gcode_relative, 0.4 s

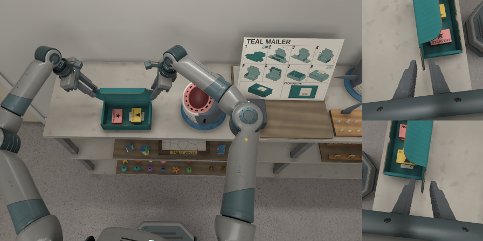R 738 11 145, -1 37 -93, 100 1 0, 33. L 739 272 144, 0 -37 -93, -100 0 0, 26. Base. Camera 96 -105 1230, 42 0 -91, 0 -100 0

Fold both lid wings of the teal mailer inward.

T1 G91 G1 X0.0 Y-0.2 Z-0.4 A-0.1 B0.2 C0.1 S0.0
T2 G91 G1 X0.1 Y0.7 Z-0.3 A-0.2 B0.1 C0.0 S0.0
